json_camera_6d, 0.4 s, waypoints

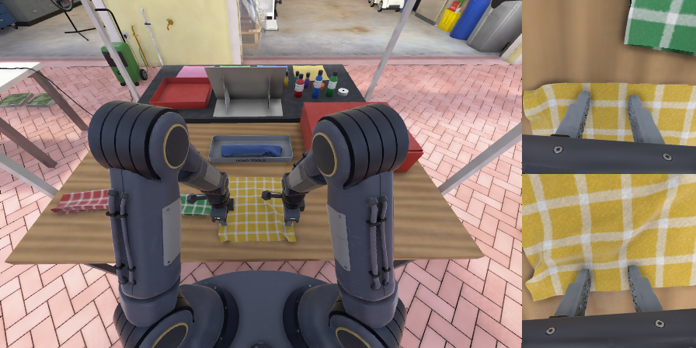R 102 166 736, 0 62 78, 1 -78 62, 42. L -138 164 737, -1 62 78, 2 -78 62, 42. Base. Head 0 52. Camera 693, 0 -62 -78
{"right": {"position": [0.102, 0.166, 0.736], "rotation": [-1.000, -0.010, 0.008, 0.013, -0.784, 0.621], "gripper": 0.042}, "left": {"position": [-0.138, 0.164, 0.737], "rotation": [-1.000, -0.016, 0.006, 0.017, -0.783, 0.622], "gripper": 0.042}, "base": [0.000, 0.000, 0.000], "head": [-0.001, 0.900]}

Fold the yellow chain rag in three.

{"right": {"position": [0.102, 0.168, 0.738], "rotation": [-1.000, -0.011, 0.008, 0.013, -0.782, 0.623], "gripper": 0.037}, "left": {"position": [-0.139, 0.166, 0.740], "rotation": [-1.000, -0.004, 0.007, 0.008, -0.782, 0.623], "gripper": 0.036}, "base": [0.000, 0.000, 0.000], "head": [-0.001, 0.900]}
